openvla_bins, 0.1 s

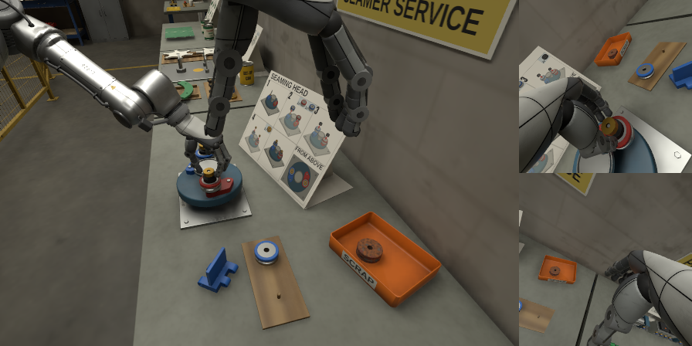R 18 -54 279, 2 80 60, 100 -7 6, 104, tips 9 -10 133, 25 112 135, 7 113 135, -11 113 131. L -135 -9 771, 1 80 60, -99 -7 11, 34, tips 14 -25 134, 26 -76 135, 7 -76 135, -11 -44 71. Camera 1457, -2 -80 -60

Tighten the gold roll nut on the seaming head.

128 128 128 128 128 128 255 128 128 128 128 128 128 128 128 128 128 128 128 128 128 128 128 110 113 85 128 128 128 128 128 128 128 128 128 128 128 128
